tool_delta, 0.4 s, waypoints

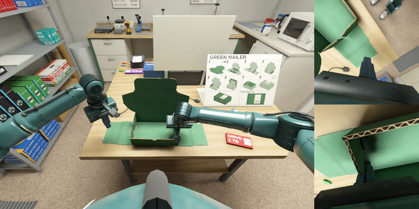R 97 543 412, 0 93 37, -100 0 1, 2. L -216 459 365, 0 100 0, -79 0 -61, 0. Base. Head 0 43. Camera 561, 0 68 73, 100 0 0

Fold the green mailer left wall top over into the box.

R503499512500502500498 L449531539499500423501 B500500500
